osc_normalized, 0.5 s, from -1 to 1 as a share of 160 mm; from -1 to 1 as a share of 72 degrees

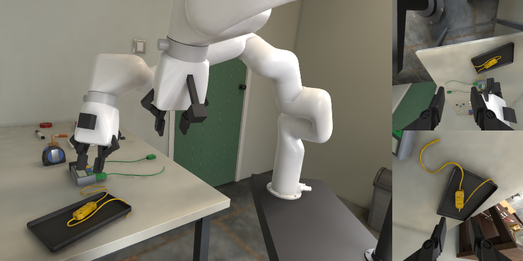R 651 -20 130, 6 36 -93, -99 15 -1, 40. L 433 30 261, 18 -30 -94, 86 51 0, 46. Camera 346 529 382, 7 -96 -26, -99 -9 6

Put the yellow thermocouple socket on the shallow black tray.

done
